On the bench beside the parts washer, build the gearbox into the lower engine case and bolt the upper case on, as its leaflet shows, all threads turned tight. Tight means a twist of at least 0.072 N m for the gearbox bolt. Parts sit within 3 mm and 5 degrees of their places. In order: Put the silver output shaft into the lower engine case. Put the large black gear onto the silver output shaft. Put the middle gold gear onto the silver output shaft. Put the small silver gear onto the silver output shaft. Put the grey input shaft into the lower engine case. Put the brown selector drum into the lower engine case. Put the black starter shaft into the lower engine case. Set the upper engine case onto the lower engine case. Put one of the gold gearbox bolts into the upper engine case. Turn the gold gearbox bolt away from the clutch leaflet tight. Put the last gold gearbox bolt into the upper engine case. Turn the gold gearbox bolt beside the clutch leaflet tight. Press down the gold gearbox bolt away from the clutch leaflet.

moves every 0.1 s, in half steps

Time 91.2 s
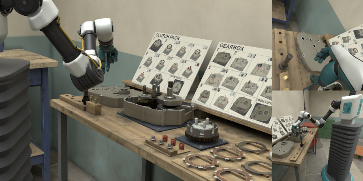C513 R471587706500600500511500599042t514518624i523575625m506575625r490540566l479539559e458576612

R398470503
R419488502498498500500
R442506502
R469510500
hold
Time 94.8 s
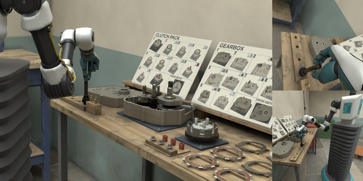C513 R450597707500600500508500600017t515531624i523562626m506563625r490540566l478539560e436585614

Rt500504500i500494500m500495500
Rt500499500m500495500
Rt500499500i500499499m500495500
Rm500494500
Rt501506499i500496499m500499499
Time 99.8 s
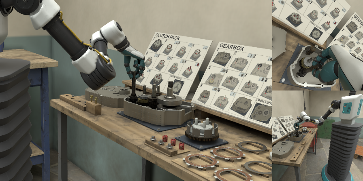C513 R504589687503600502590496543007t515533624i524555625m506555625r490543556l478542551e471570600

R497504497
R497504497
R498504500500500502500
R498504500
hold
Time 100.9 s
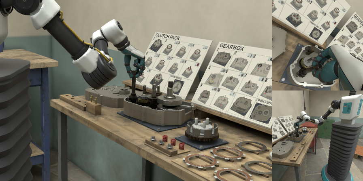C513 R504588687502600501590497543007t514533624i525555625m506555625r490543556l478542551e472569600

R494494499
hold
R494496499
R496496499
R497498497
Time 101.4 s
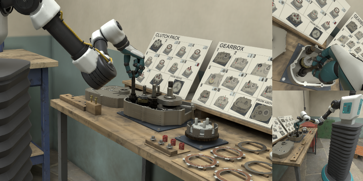C513 R503588687502600501590497543007t514533624i525555625m506555625r490543556l478542551e472569600

R497498497
R496500499
R496502499
R496504499
R498504500
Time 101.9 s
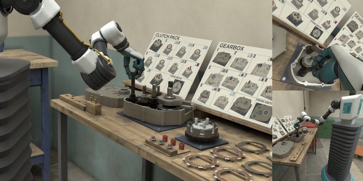C513 R503590687502600501590497543007t514533624i525555625m506555625r490543556l478542551e471570599

R498502500
hold
Rt503514495i497489496
hold
hold
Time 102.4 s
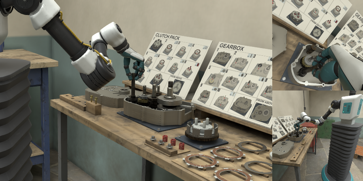C513 R503591687502600501590497543007t515533624i525555625m506555625r490543556l478542551e471570599

R498502501
R500510502
R498510501
R498506500
hold
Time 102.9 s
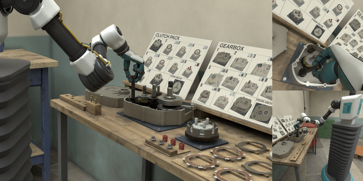C513 R503594687502600501590497543007t515533624i525555625m506555625r490543556l478542551e470571599

R498496500
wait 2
R498498500t502507498i498495498m500498499
Rt501500500i500499500m500499500
Rt500498500i500502500m500502500
R496494499t500496500i500504500m500505500
R498480500500506500500t500491500i500511500m500513500r500499502l500499501
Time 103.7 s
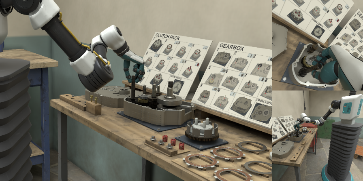C513 R503594687502600501590497543012t515530624i525558626m506558625r490543556l478542551e469571599

R498460500500512500500t500480500i500523500m500522500r500497503l501497503
R498444501500518500500t500475500i500527500m500524500r500498506l501498505
R496440507498522501500t500483500i499521500m500520500r500499504
R496460532497524503500l500500502
R496486555499524504500r500500502l500500502
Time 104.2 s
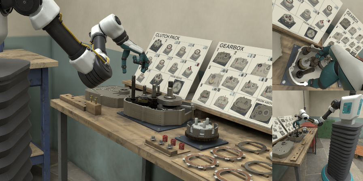C513 R503583689501600501596498528069t515505625i524589626m506588625r490540562l479539556e466571611

R497510553499518504500r500500502
R499518535498514501500r500500502
R500514515r500500502l501500502
Rr500500502
hold
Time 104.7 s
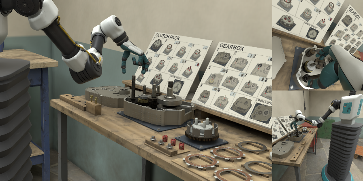C513 R503586698499600499598501518070t515504625i524589626m506589625r490540565l479539559e458571623

Rr500500501l500500501
hold
B502501499
B506505495
B513510489
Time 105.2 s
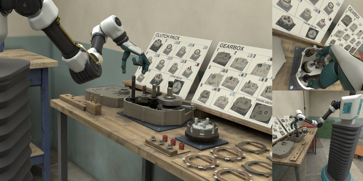C513 R504586698500600500598500518070t515504625i524589626m506589625r490540566l479539560e457571623

B520515484
B527520479
B533525474
R497498503500502500500 B538528469
B543531465
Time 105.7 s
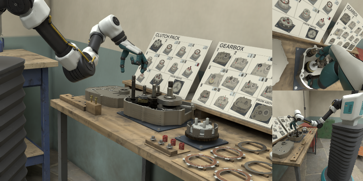C513 R502586702500600500600500509070t515504625i524589626m506589625r490540566l479539560e450571632

B546534463
B549535461
B551536459
R500498502 B552537459
B550537460
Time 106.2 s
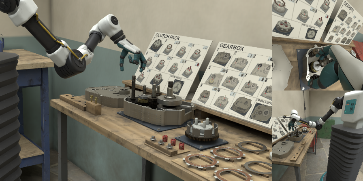C513 R501586709499600500600501494070t515504625i524589626m506589625r490540566l479539560e440571647

B549535460
B547533462
B544531465
B539529469
B533525473
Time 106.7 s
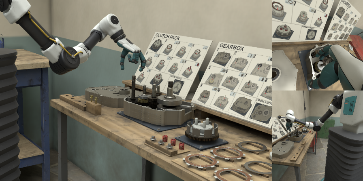C513 R501586716499600500598501482070t515504625i524589626m506589625r490540566l479539560e432571663

B528521477
B521515483
B514511489
B507506494
hold
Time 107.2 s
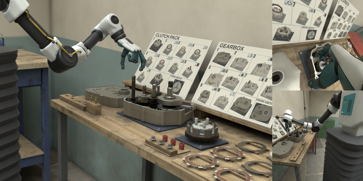C513 R502586720499600500597501475070t515504625i524589626m506589625r490540566l479539560e430571669

hold
hold
hold
hold
hold
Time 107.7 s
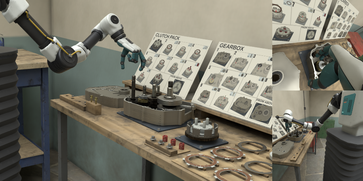C513 R501586719499600500597501475070t515504625i524589626m506589625r490540566l479539560e429571670

hold
hold
R496496499500502500500
R492496508500508500500
R489502520500516500500
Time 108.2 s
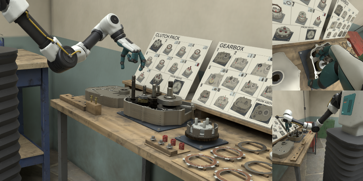C513 R501586720499600500596501473070t515504625i524589626m506589625r490540566l479539560e429571671

R482524539500526500500
R476544554500532500500
R470548569500534500500
R471538573500534498500
R475536566500536498500
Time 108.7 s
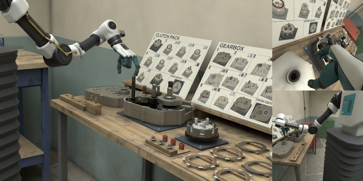C513 R496595734499600501586501449070t515504625i524589626m506589625r490540566l479539560e420569690

R478544552498534500500
R486552531500530500500
R493550513500524498500
R496532501500516498500
hold
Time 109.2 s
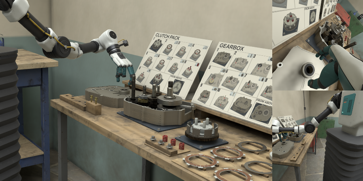C513 R493608741500600500571500430070t515504625i524589626m506589625r490540566l479539560e418563702

hold
hold
hold
hold
R498512500500498500500
R498530500500496500500
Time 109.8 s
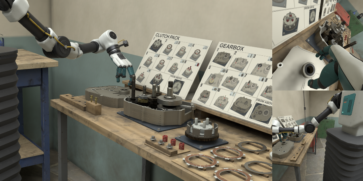C513 R493608741500600500571500429070t515504625i524589626m506589625r490540566l479539560e418563702

R496542499500496500500
R496540499500496500500
R496534499
R498528500
R498516500
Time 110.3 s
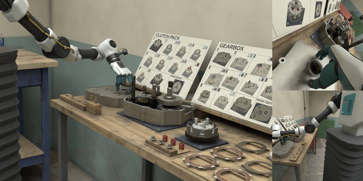C513 R493619741499600500573500432070t515504625i524589626m506589625r490540566l479539560e417563702

hold
hold
Rt500504500i500497499m501495500
hold
Rt500504500i500496500m500495500
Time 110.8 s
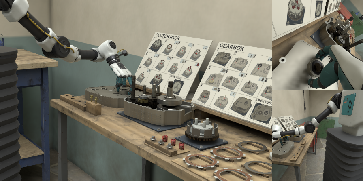C513 R493619741500600500573500431065t515506624i524587625m507586625r490540566l479539560e417563702

Rt500504500i500494500m500495500
Rt500504500m500495500
Rt500504500i500495500m500495500
Rt500504500i500495500m500495500
Rt500504500i500495500m500495500
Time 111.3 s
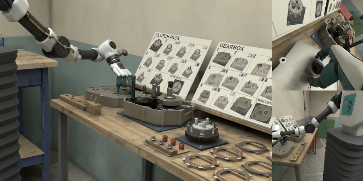C513 R493619742500600500573500431054t515511624i524579625m506579625r490540566l479539560e417563702

Rt500505500i500495500m500495500
Ri500495500m500501500
Rt501505500i500501500
Rt501506500i500498500m500497500
Rt501517498i499491499m500490498r500500498l500501498
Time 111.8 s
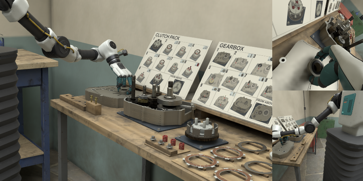C513 R493619742500600500573500431049t515514625i524578625m506579625r490540566l479539560e417563702

Rt502528494i498484497m499485496r500500497l501500497
Rt503530493i498483497m499484496r500500497l501500497
Rt503532492i498482497m500483496r500500497l501501497
Rr500500497l501500498
Ri498482496m500483495r500500497l500500498
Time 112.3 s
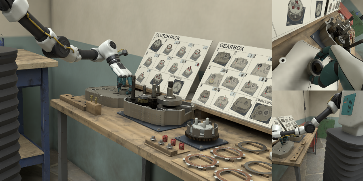C513 R493619741500600500573500431046t515516625i524576626m506577625r490540561l479540555e417563702

Rr500500497l500500498
hold
Rr500501497l500501498
hold
R499498498
R504496493r500501499l500501499
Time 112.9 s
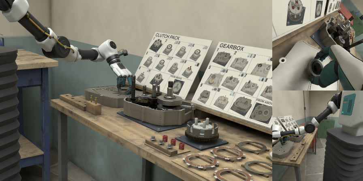C513 R493619741500600500573500431046t515515625i524576625m506576625r490541557l479541552e417563702

R509492490
R509486490497502495500
R506474491494502490500t503534491i498485497m500486496r499502499
R501460496491500485500
R493442502489500479500
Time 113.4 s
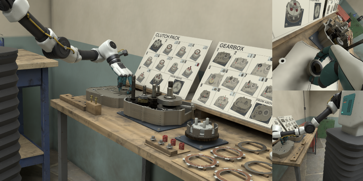C513 R494618740503600497573495431046t515514625i524575625m506576626r490543556l478542551e417564701

R485428509484500473500
R479424511481500468500
R478412513479500468500
R479414511478500465500
R483420510478500465500
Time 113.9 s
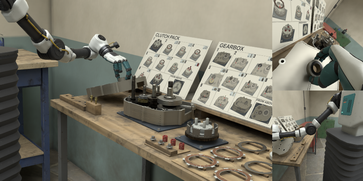C513 R491601742529594481568466435046t515514625i524574625m506575625r490543556l478542551e410565704

R484432506478500465500
R485434509480500466500
R486438507478500465500
R486444507477500467500
R487448503479500468500t502536491i499488497m500489496
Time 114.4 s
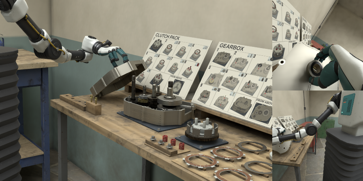C513 R490589743551579466555439443046t514512625i523573625m506573625r490543556l478542551e406565707

R491452502480500466500
R494458499478500465500
R497464497478500465500
R499462496484500473500
R500458492491500485500
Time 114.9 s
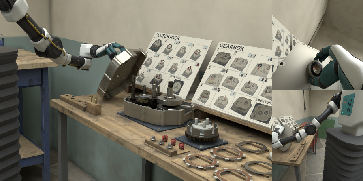C513 R490581743570554454535417456046t513511624i524572625m506573625r490543556l478542551e408564708

R498460493t504537491i498488497m500488496
R495472497
R492482500
hold
hold
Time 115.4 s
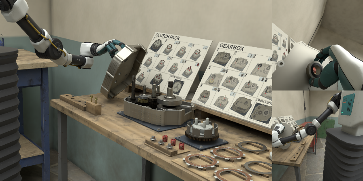C513 R491577742572550452531415458046t513508624i523569624m506570624r490543556l478542551e408565706

hold
hold
R494486499
R494484499
hold
